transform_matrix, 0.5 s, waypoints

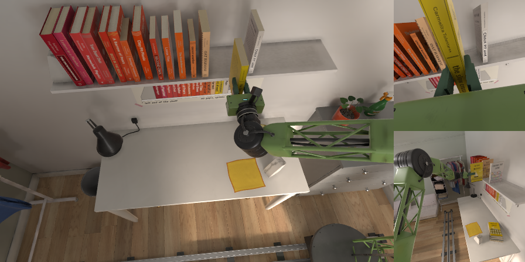R 1063 -176 1532, 45 -89 -1, -89 -45 2, 21. Base. Camera 989 369 2093, 20 -46 -87, -93 -37 -2
matrix: 0.020 -0.894 0.448 1.063 0.002 -0.448 -0.894 -0.176 1.000 0.019 -0.007 1.532; gripper: 0.021
base: 0.000 0.000 0.000

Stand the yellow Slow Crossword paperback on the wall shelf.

matrix: -0.001 -0.892 0.452 1.070 0.001 -0.452 -0.892 -0.173 1.000 0.000 0.001 1.550; gripper: 0.011
